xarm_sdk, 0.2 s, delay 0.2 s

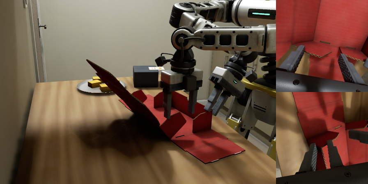R 414 113 69, 57 0 -82, 82 0 57, 23. L 536 112 86, 1 0 -100, -100 1 -1, 73. Base. Camera 1011 728 405, -46 -83 -32, -88 48 1
right.set_servo_cartesian([413.8, 112.6, 68.6, 145.1, 0.0, 90.0])
right.set_gripper_position(180)
left.set_servo_cartesian([536.0, 111.8, 85.6, -179.4, -0.1, -90.6])
left.set_gripper_position(566)
base.move(0.0, 0.0, 0.0)

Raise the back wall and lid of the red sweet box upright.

right.set_servo_cartesian([416.6, 111.8, 65.6, 145.0, 0.1, 89.9])
right.set_gripper_position(166)
left.set_servo_cartesian([499.7, 112.4, 76.0, -184.6, 0.0, -91.0])
left.set_gripper_position(534)
base.move(0.2, -0.1, 0.0)
